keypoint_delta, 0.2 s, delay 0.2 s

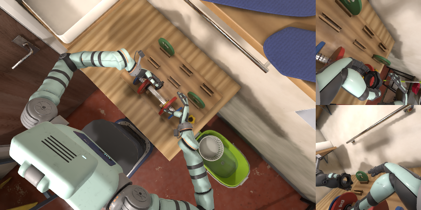R 54 861 139, -71 32 63, 65 -4 76, 81, tips 13 -10 103, 18 88 105, 3 89 105. L -6 853 214, 70 1 -71, -26 -93 -27, 41, tips 13 -12 104, 18 -66 105, 3 -65 105. Base. Camera 1067, -1 99 14, 100 1 0

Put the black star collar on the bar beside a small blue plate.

R514479480524564466509556477t500500500i500501500m500500500 L477508518497517497503480501t501479496i500515497m500509498 B500500500
